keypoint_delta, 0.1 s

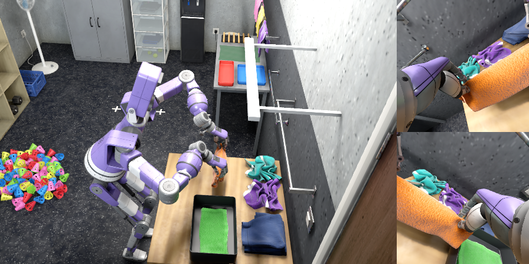R 148 1406 1283, 11 99 -1, 99 -12 -9, 6, tips 12 33 124, 22 53 126, 3 54 126, -13 49 122. L 167 1406 1490, 12 99 -1, -99 12 10, 4, tips 21 -38 124, 24 -58 126, 6 -55 126, -12 -49 121. Base. Camera 2391, 1 66 75, 100 -2 0

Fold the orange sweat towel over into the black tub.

R494484482510499498499500499t507539481i496476488m502487493r501499499 L494484481508499500499500501t499466482i495522490m499512494r500500500 B500500500
